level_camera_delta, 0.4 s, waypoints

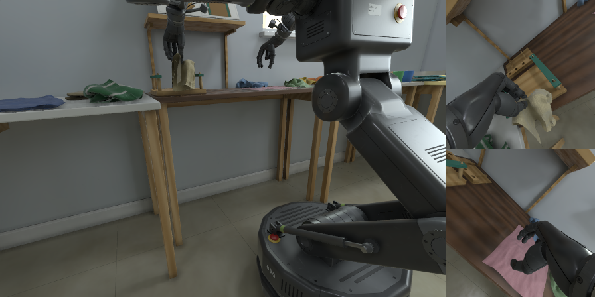R 215 -54 1140, -9 99 11, -59 -14 79, 47, tips 15 16 124, 24 78 125, 6 78 125, -10 40 66, -21 39 60. L -175 -73 932, 1 100 0, 42 0 -91, 0, tips 17 -39 124, 22 -52 126, 5 -50 125, -13 -47 121, -27 -49 109. Base. Camera 848, -1 32 95, 100 3 0

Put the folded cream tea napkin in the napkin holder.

R500500500500500500499t500500500r500500500l500500500 L454542601501500500500t501480492i497515494m500505497r500499501l500500500 B500500500
